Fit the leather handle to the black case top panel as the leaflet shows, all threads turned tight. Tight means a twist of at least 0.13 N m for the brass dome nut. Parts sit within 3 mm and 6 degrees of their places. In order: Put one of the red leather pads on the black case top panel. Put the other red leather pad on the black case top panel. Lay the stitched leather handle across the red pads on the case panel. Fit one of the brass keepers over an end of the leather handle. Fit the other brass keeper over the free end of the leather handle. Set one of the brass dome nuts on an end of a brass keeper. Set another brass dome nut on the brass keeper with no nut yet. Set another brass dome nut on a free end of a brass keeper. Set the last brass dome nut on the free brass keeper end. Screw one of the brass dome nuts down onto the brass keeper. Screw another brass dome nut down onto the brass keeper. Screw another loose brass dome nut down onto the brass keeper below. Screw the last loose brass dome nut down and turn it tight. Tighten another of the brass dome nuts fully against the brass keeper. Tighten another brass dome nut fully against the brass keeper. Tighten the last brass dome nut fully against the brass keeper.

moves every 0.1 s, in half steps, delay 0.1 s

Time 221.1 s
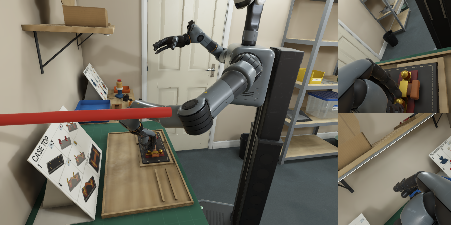C522 R495528545450540423417506556096t517487622i529606623m506607625r482607621e597544626 L481641471499600500422499437008t517464623i525440624m506441625r487459562e521564402

L499502501499600499500
L497502500499580499500
L497502500499552499500
hold
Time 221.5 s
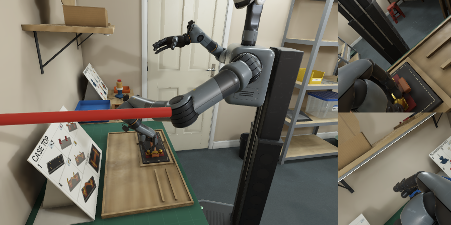C522 R495528545450540423417506556096t517487622i529606623m506607625r482607621e597544626 L481641471500600500400500492008t516464623i525440624m506441625r487459562e514565413

hold
L499502499500502500500
Lt500495498m500504498
hold
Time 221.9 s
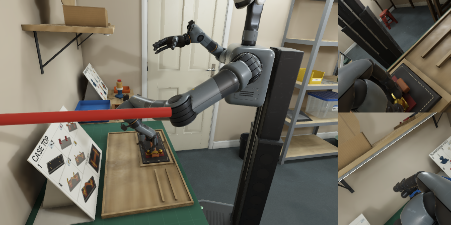C522 R495528545450540423417506556096t517487622i529606623m506607625r482607621e597544626 L481641471500600500400500494008t516464623i525440624m506441625r487459562e513565414

L500498500500498500500t500497499i500502499m500502499
L500494500500494500500t500500501i500501500m500500501
L500494500500478500500t500501500i500499500m500499500e502490486
L501498499499456501500t500502500i500498500m500498500
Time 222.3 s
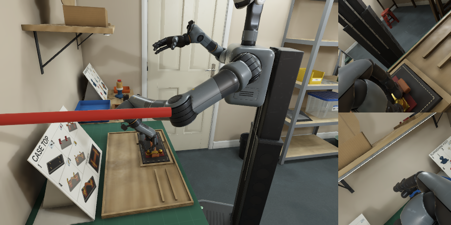C522 R495528545451540423417506556096t517487622i529606623m506607625r482607621e597544626 L481640471500600500401500486008t516465623i525440624m506441625r487459562e514564412

L501500499499432501500
L503500497500408500500
L501500496501394501500t500502501m500499500r500501502
L503500497501390501500r500501504
